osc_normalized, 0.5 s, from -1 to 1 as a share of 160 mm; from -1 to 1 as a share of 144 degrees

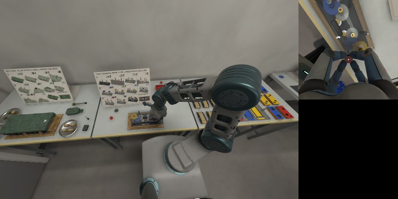R 311 80 96, 0 0 -100, 31 -95 0, 21, tips 0 -19 157, 20 0 157, 0 21 157, -19 0 157. Base. Camera 12 158 755, 58 -4 -82, -7 -100 0

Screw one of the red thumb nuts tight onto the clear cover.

[-0.001, 0.000, -0.004, 0.000, 0.000, -0.096, 0.63, 0.000, -0.074, 0.017, 0.105, 0.013, 0.034, 0.000, 0.105, 0.033, -0.113, 0.013, 0.034, 0.000, 0.000, 0.000]
